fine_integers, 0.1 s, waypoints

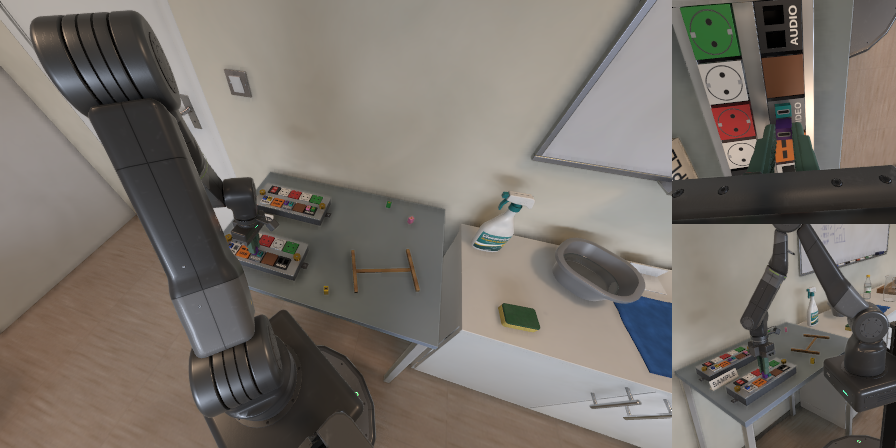R 405 -177 75, 1 11 -99, -48 87 10, 16. Base. Head -43 50. Camera -112 -54 737, 47 -44 -76, -69 -73 0
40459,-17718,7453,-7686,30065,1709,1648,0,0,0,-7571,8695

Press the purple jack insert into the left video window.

40396,-17783,7151,-7837,30134,1402,768,82,-1,3,-7429,8671
